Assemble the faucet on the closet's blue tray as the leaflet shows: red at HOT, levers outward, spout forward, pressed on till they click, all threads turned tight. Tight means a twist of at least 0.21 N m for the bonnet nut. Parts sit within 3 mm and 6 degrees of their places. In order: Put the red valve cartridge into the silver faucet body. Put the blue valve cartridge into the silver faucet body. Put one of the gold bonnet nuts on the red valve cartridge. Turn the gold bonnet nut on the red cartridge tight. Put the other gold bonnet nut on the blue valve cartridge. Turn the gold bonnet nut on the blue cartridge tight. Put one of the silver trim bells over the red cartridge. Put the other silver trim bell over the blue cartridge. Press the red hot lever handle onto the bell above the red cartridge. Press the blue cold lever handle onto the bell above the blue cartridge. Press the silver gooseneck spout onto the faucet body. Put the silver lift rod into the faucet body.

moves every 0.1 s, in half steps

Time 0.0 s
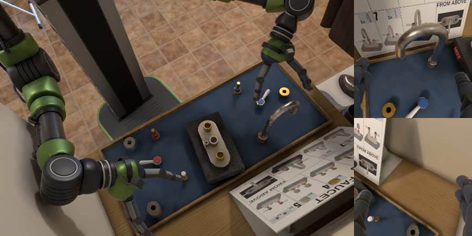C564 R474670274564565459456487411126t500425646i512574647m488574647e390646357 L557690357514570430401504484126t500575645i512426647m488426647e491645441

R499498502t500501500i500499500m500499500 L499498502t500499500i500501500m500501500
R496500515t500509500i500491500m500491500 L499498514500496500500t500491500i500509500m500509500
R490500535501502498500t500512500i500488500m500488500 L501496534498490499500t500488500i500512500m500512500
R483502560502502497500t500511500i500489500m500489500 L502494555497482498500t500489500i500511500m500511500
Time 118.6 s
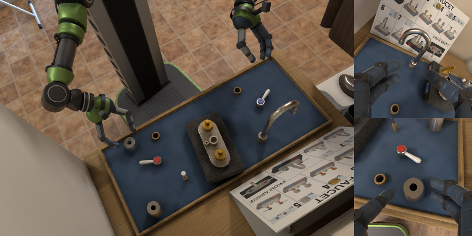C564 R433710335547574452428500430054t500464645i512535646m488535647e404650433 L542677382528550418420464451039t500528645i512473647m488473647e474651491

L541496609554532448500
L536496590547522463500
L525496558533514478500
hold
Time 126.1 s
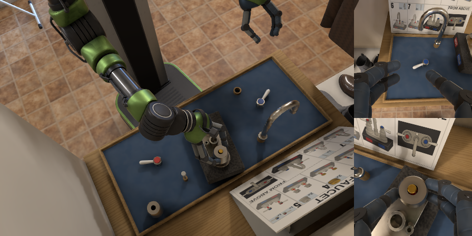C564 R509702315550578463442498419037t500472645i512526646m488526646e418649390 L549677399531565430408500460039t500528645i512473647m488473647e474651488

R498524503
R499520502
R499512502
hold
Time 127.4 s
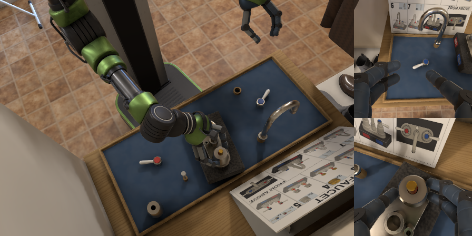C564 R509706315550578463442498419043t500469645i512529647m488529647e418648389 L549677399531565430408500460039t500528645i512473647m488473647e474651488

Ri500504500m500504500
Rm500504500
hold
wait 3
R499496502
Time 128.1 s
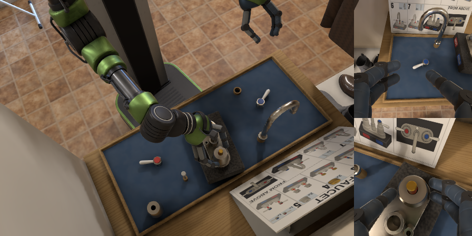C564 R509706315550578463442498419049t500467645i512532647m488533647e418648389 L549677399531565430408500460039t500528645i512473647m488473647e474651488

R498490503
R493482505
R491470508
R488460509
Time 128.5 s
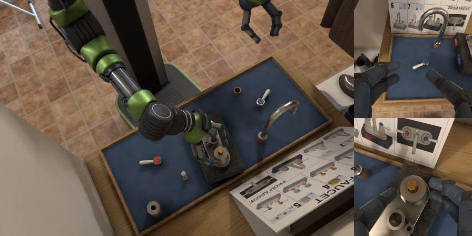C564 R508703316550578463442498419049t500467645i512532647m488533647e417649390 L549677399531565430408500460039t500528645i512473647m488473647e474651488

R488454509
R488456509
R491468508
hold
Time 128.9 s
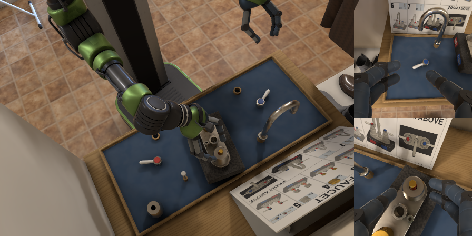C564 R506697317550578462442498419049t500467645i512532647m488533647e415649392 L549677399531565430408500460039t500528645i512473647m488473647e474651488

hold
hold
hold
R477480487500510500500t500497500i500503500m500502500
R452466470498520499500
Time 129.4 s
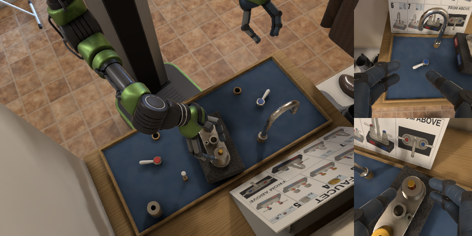C564 R505695316549578461440498420051t500465645i512534647m488534647e415650393 L549677399531565430408500460039t500528645i512473647m488473647e474651488

R420466447500534497500i500502500
R395480430498544496500
R379500420498548496500
R375518417497550498500
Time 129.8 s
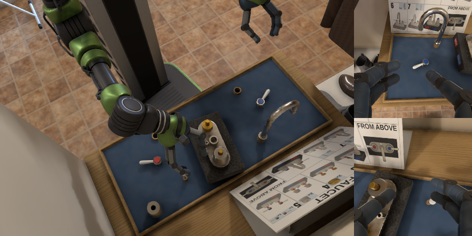C564 R488692305541577451423499436054t500464645i512535647m488534647e410651396 L549677399531565430408500460039t500528645i512473647m488473647e474651488

R373534418497550498500
R378546419497550498500
R381560422497548498500
R387570427496546499500
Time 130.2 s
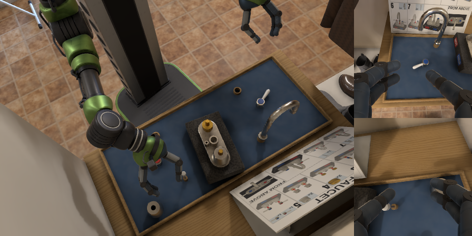C564 R469700291527576441409500459054t500464645i512535647m488534647e407651398 L549677399531565430408500460039t500528645i512473647m488473647e474651488

R409570441496540499500
R432564457496530499500
R460542476497518500500
hold
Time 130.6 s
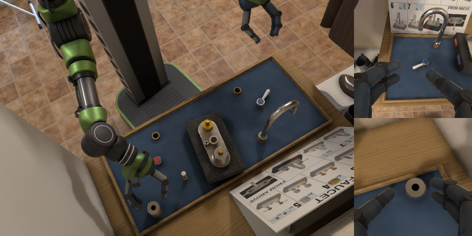C564 R458710284518575436404500474054t500464645i512535647m488535647e406651396 L549677399531565430408500460039t500528645i512473647m488473647e474651488

hold
R497502500500502500500
R499500502
hold
R501506498
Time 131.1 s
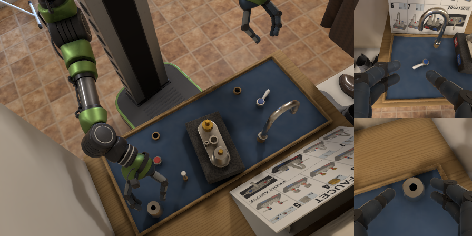C564 R457710284517575436403500475054t500464645i512535647m488534647e406651396 L549677399531565430408500460039t500528645i512473647m488473647e474651488

R502522494
R503536490
R503544487
R503542487
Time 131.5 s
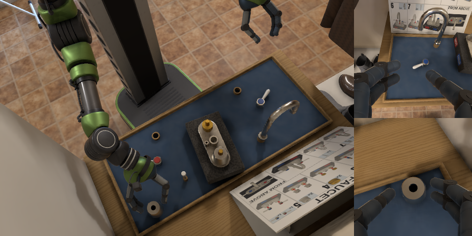C564 R458714282517575436403500475054t500464645i512535647m488534647e407651393 L549677399531565430408500460039t500528645i512473647m488473647e474651488

R502534491
R499524494
R500512497
hold
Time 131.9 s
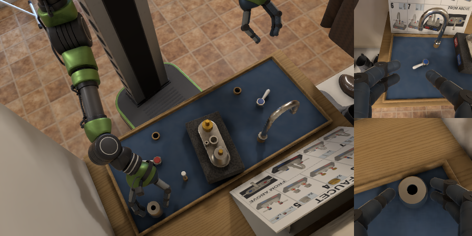C564 R458720280517575436403500475054t500464645i512535647m488534647e408650390 L549677399531565430408500460039t500528645i512473647m488473647e474651488

hold
hold
Rt500504500i500496500m500496500
Rt500505500i500495500m500495500
Ri500495500m500495500
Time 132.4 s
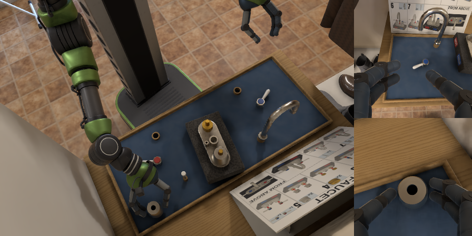C564 R458720280517575436403500475049t500466645i512532647m488532647e408650390 L549677399531565430408500460039t500528645i512473647m488473647e474651488

Rt500505500i500495500m500495500
R499498502498500499500t500504500i500495500m500495500
Rt500504500i500495500m500495500
Rt500499500i500495500m500495500
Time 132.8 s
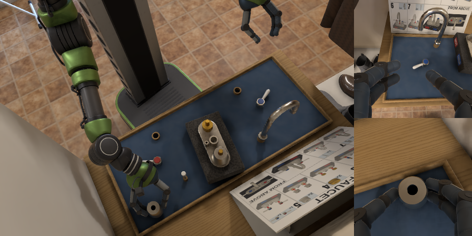C564 R458720280517574435403500475040t500470645i512527647m488527647e408650390 L549677399531565430408500460039t500528645i512473647m488473647e474651488

Rt500502500i500498500m500498500
R500492503t500506499i500497499m500497499
R500484503t500510498i500495498m500495498
R500474503i500494498m500494498
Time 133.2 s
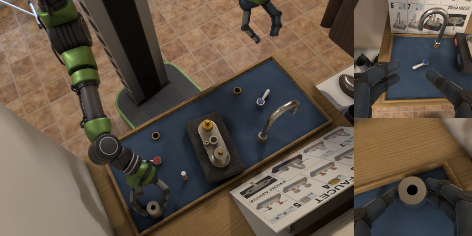C564 R458719280517574435403500475038t500471645i512526647m488527647e408650390 L549677399531565430408500460039t500528645i512473647m488473647e474651488

R499468502t500509498i500493498m500493498
R499464502
R499464502
R499474502
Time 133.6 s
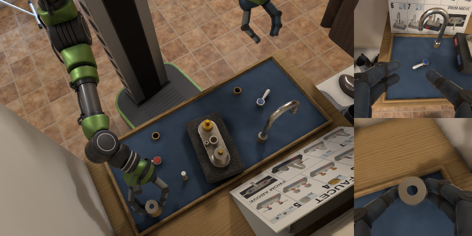C564 R458714280517574435403500475038t500471645i512526647m488526646e407650392 L549677399531565430408500460039t500528645i512473647m488473647e474651488

R499484502
hold
hold
hold
R512476520494496498500
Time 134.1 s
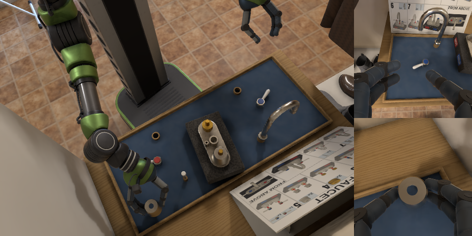C564 R458713280517574435403500475038t500471645i512526647m488526646e407650392 L549677399531565430408500460039t500528645i512473647m488473647e474651488

R528452542488492496500
R550430572485488496500
R565418595485484496500
R574418609490484497500
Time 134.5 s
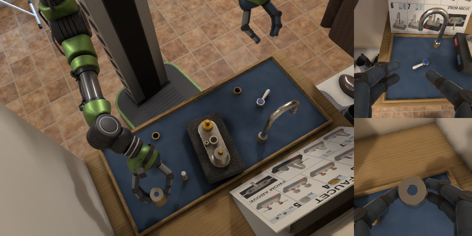C564 R465704289522570432405500469038t500471645i512526647m488526646e405652402 L548677399531565430408500460039t500528645i512473647m488473647e474651488

R581422617497482498500
R584428620503484500500
R586434621506484502500
R589442623509484502500
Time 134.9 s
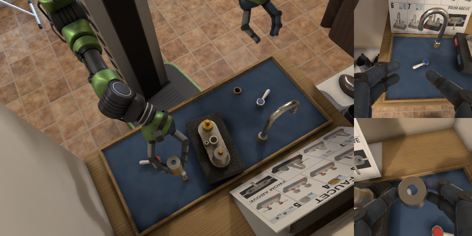C564 R478692308528569434408500461038t500472645i512526647m488526646e401652412 L549677399531565430408500460039t500528645i512473647m488473647e474651488

R589450626509482502500
R591464630509478502500
R589480626508476503500
R576502608506476505500
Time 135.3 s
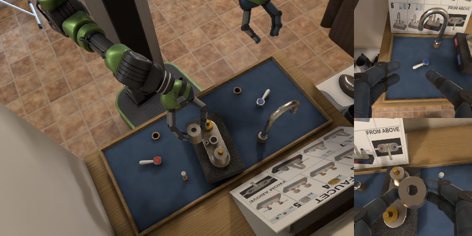C564 R493685329534573440413500451038t500472645i512526647m488526646e398652414 L549677399531565430408500460039t500528645i512473647m488473647e474651488

R557518580506480505500
R533520549505486504500
R516512525
hold
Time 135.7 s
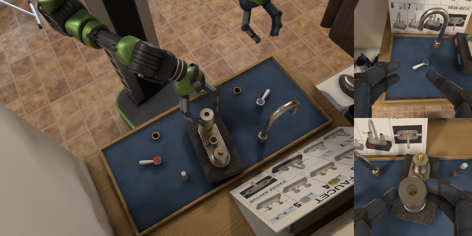C564 R501688339537575445417499444038t500472645i512526647m488526646e398652413 L549677399531565430408500460039t500528645i512473647m488473647e474651488

hold
hold
hold
R499506502
R499512502
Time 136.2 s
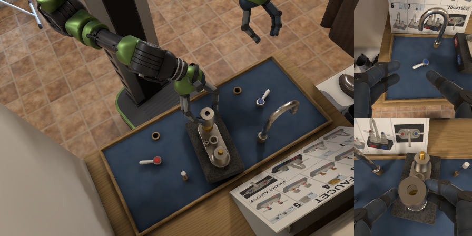C564 R501688340537575446418500443038t500472645i512526647m488526646e398652413 L549677399531565430408500460039t500528645i512473647m488473647e474651488

R497516500
R497520500
R497528500
R499536502
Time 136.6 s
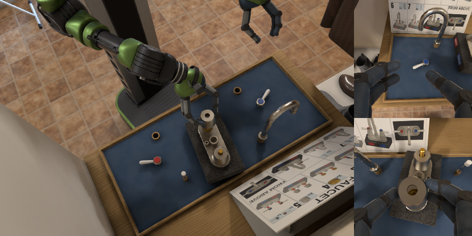C564 R501692339537575446418500443038t500472645i512526647m488526646e398652413 L549677399531565430408500460039t500528645i512473647m488473647e474651488

R499542502
R498546503
R499542502
R498538503
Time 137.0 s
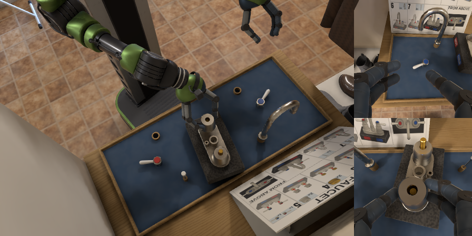C564 R501699339537575446418500443038t500472645i512526647m488526646e398652413 L549677399531565430408500460039t500528645i512473647m488473647e474651488

R499532502
R499528502
R499524502
R499520502
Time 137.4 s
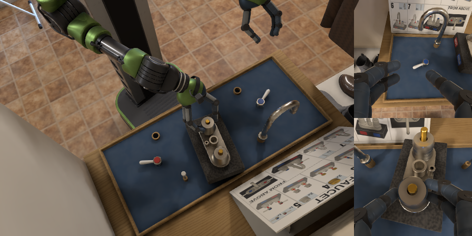C564 R501704340537575446418500443038t500472645i512526647m488526646e398652413 L549677399531565430408500460039t500528645i512473647m488473647e474651488

hold
hold
hold
hold
Rt500505499i500497499m500497499
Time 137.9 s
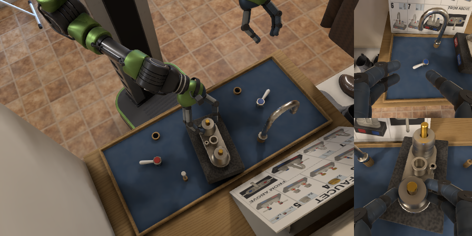C564 R501706340537575446418500443039t500471645i512527647m488527647e398652413 L549677399531565430408500460039t500528645i512473647m488473647e474651488

Rt500501500i500499500m500500501
Rt500498500i500501500m500502500
Rt500497500i500503500m500503500
Rt500496500i500504500m500504500
Rt500496500i500504500m500504500
Rt500498500i500504500
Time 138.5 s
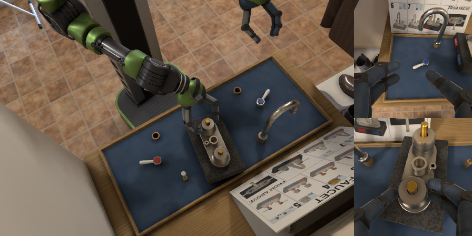C564 R501706340537575446418500443048t500467645i512531647m488531647e398652413 L549677399531565430408500460039t500528645i512473647m488473647e474651488

Rt500499500m500502500
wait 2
R498494503
R496488505
R494476508
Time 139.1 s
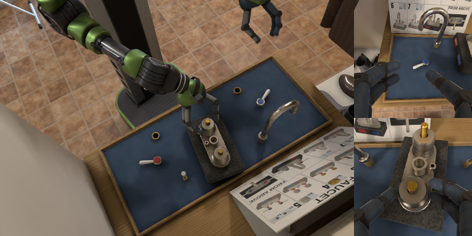C564 R501705340537575446418500443049t500466645i512533647m488532647e398652413 L549677399531565430408500460039t500528645i512473647m488473647e474651488

R493466509
R490458513
R489454514
R490462513
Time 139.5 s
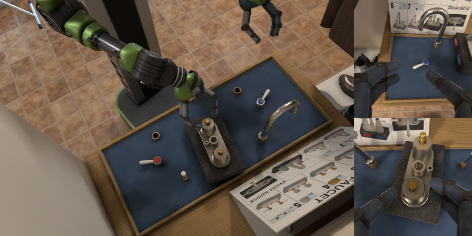C564 R500698342537575446418500443049t500466645i512533647m488532647e396652415 L549677399531565430408500460039t500528645i512473647m488473647e474651488

R494474508
R498488503
hold
hold
hold
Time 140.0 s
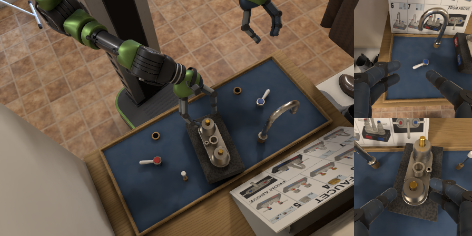C564 R499696342537575446418500443049t500466645i512533647m488532647e395652415 L549677399531565430408500460039t500528645i512473647m488473647e474651488

R491490498504506482500t500504500i500496500m500496500
R484480495507512462500t500505500i500495500m500495500
R475476490510524445500t500505500i500495500m500495500
R467478484511536435500t500501500i500499500m500499500
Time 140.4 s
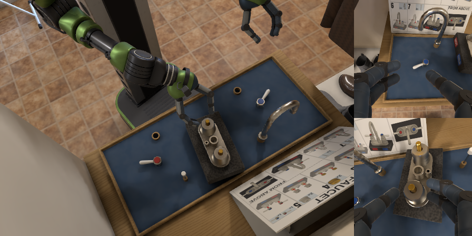C564 R498694341546570446416515448041t500471645i512529647m488528647e392652419 L549677399531565430408500460039t500528645i512473647m488473647e474651488

R456490475507552439500t500504499i500497499m500497499
R444502468502566453500t500502500i500497500m500498500
R433520462494578472500t500503500m500497500
R428534459486584489500t500505499i500496499m500495499
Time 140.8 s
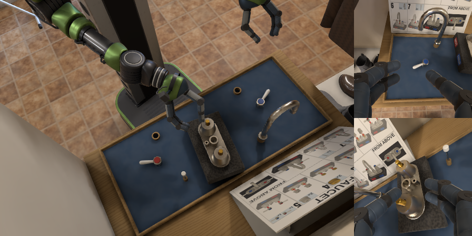C564 R489694335541557429411542482035t500474645i512526647m488526647e385650424 L549677399531565430408500460039t500528645i512473647m488473647e474651488

R425546456483588502500t500501500i500499500m500499500
R425550456484590508500t500499500m500501500
R429548457497588510500
R437546461514586511500
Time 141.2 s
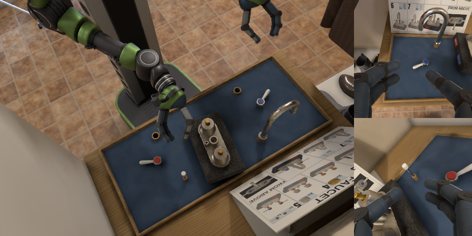C564 R477701327501554416411539524034t500474645i512525646m488525646e387651419 L549677399531565430408500460039t500528645i512473647m488473647e474651488

R446540465534580509500
R454536469549576508500
R456534468561568510500
R459530468567560509500
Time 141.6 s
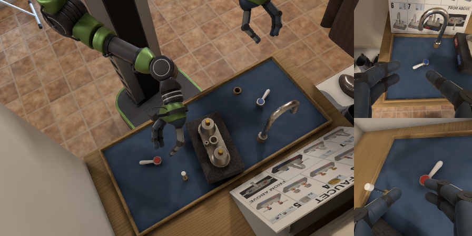C564 R468708322467572439428523566035t500474645i512525646m488526646e400652412 L549677399531565430408500460039t500528645i512473647m488473647e474651488

R465524473561548507500
R472518478550536504500
R481510485533522503500
R488504493517510501500
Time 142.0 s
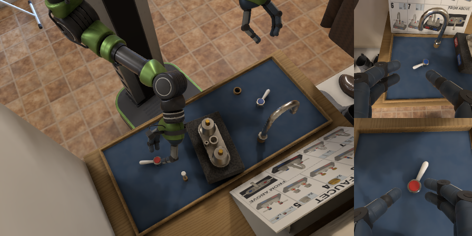C564 R463712319455583468443501582035t500474645i512525646m488526646e410652404 L549677399531565430408500460039t500528645i512473647m488473647e474651488

hold
hold
hold
hold
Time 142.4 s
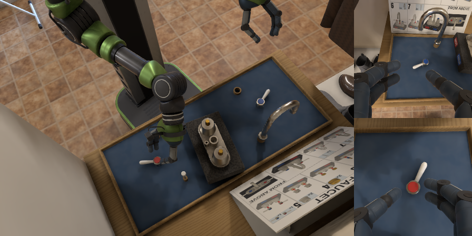C564 R463712319455584469443500582035t500474645i512525646m488526646e410652403 L549677399531565430408500460039t500528645i512473647m488473647e474651488

R497516498
R494532495
R489544494
R489546494
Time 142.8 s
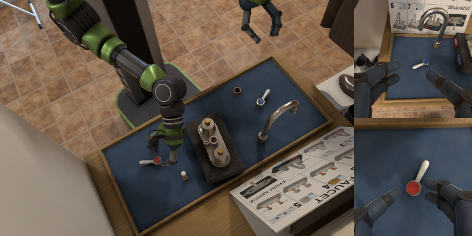C564 R462717318455584469443500582035t500474645i512525646m488526646e411652403 L549677399531565430408500460039t500528645i512473647m488473647e474651488

R490540497
R491532498
R494518498500500500500
R496508499
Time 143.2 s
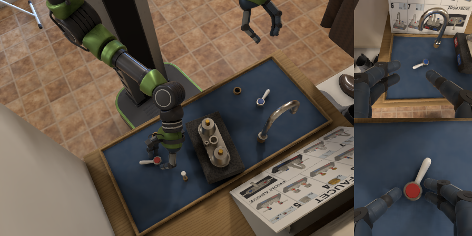C564 R461722317455584469443500582035t500474645i512525646m488526646e412651402 L549677399531565430408500460039t500528645i512473647m488473647e474651488

hold
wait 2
Rt500504500i500495500m500496500
hold
Rm500496500
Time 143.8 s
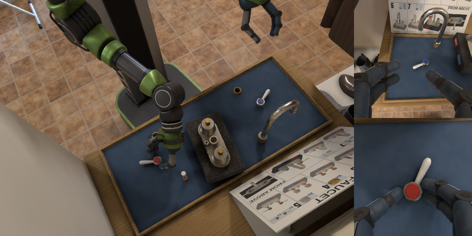C564 R461722317455584469443500582029t500477645i512521646m488523646e412651402 L549677399531565430408500460039t500528645i512473647m488473647e474651488

Rt500504500i500495500m500495500
hold
Rt500504500m500495500
Rt500501500m500499500
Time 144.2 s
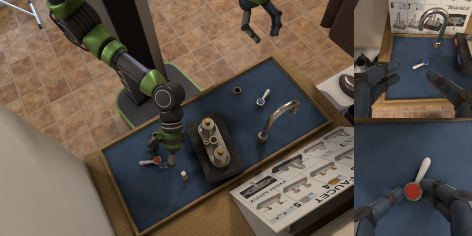C564 R461722317455584469443500582023t500479645i512519647m488520647e412651402 L549677399531565430408500460039t500528645i512473647m488473647e474651488

Rt500506498i500495498m500496499
Rt500510496i500491496m500493497
Ri500491497m500494498
Rt500507498i500492498
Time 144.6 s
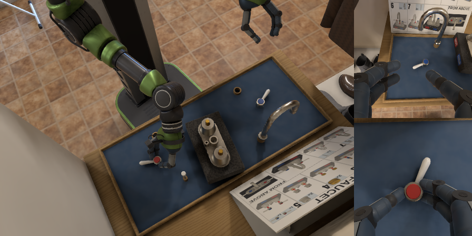C564 R461722317455584469443500582020t500481644i512518646m488518646e412651402 L549677399531565430408500460039t500528645i512473647m488473647e474651488

hold
hold
hold
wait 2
R499494502
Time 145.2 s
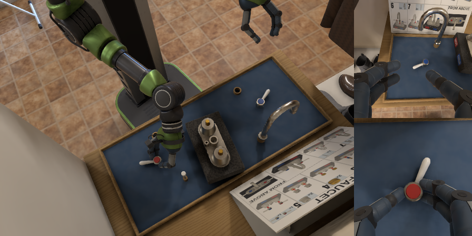C564 R461722317455584469443500582021t500481645i512518647m488518646e412651402 L549677399531565430408500460039t500528645i512473647m488473647e474651488

R499488502
R499478502
R499468502
R499460502
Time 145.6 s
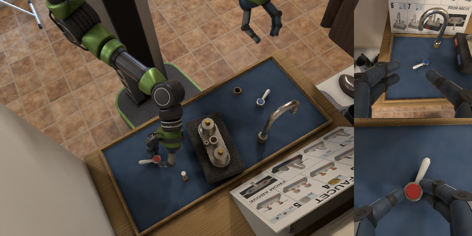C564 R461719317455584469443500582021t500481645i512518647m488518646e411652403 L549677399531565430408500460039t500528645i512473647m488473647e474651488

R499458502t500508498i500491497
R499464502t500509497i500490497m500494499
R497476500t500510496i500489496m500493498
Rt500511496
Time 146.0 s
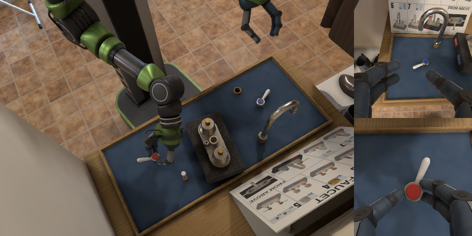C564 R461714317455584469443500582020t500481644i512518647m488518646e410652403 L549677399531565430408500460039t500528645i512473647m488473647e474651488

hold
hold
hold
R513488506484490498500
R529480508469476494500
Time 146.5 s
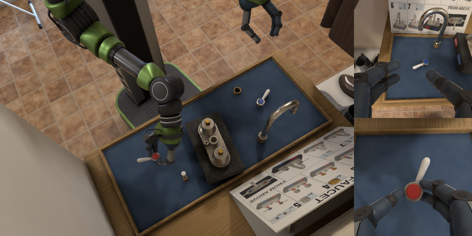C564 R462713317456583465441503581020t500482644i512518647m488518646e410652404 L549677399531565430408500460039t500528645i512473647m488473647e474651488

R542470515453460491500
R548464520445446490500
R551460525444434487500
R555460530451426484500
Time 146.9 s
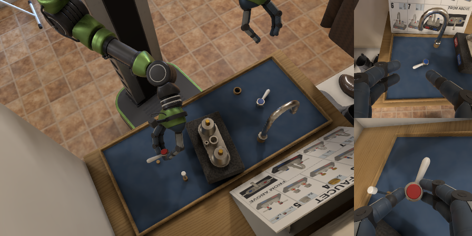C564 R470707319477570432422528556020t500482644i512518647m488518646e400652411 L549677399531565430408500460039t500528645i512473647m488473647e474651488

R560458534463420479500
R563454537478416473500
R566454536489414469500
R567452535495414468500
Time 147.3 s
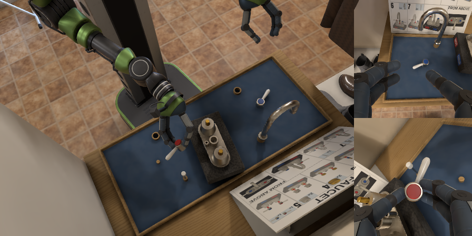C564 R482700324520561423412545512020t500482644i512518647m488518646e389651419 L549677399531565430408500460039t500528645i512473647m488473647e474651488

R567452528493412474500
R569452519491412485500
R564460509487414507500
R560470499485420529500
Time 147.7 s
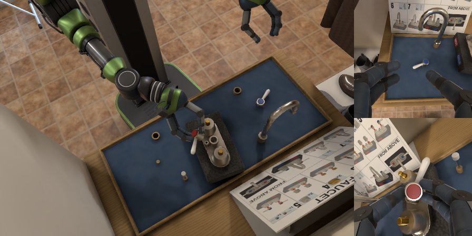C564 R494692328558555439419549468020t500482644i512518647m488518646e392651421 L549677399531565430408500460039t500528645i512473647m488473647e474651488

R554480486484428549500
R551484474485436562500
R551486458487446574500
R552488447489456578500
